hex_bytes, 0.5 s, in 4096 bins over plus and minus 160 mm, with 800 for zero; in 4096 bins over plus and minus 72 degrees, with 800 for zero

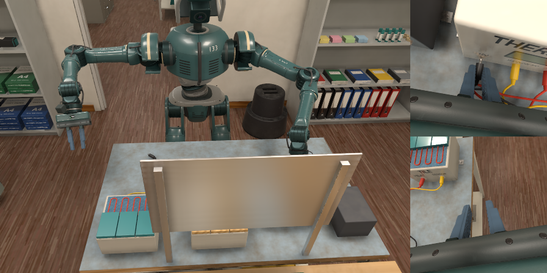R -457 728 810, 15 76 -63, -97 -1 -24, 26. L 359 866 733, 3 86 -52, -100 0 -5, 13. Base. Camera 913, 1 64 77, 100 -1 0

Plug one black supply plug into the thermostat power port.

800800800800800800C2D8807FE848800800800FFF800800800
